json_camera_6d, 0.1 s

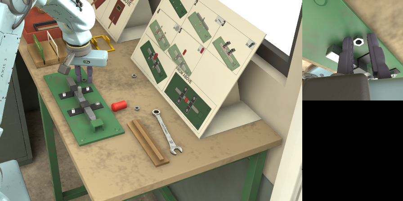R -201 -65 1295, -2 80 60, 100 7 -5, 20. Camera 1667, 2 -80 -60
{"arm": {"position": [-0.201, -0.065, 1.295], "rotation": [0.085, -0.599, 0.796, 0.996, 0.068, -0.055], "gripper": 0.020}}

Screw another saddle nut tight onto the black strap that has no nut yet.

{"arm": {"position": [-0.201, -0.064, 1.296], "rotation": [0.085, -0.599, 0.796, 0.996, 0.067, -0.055], "gripper": 0.000}}
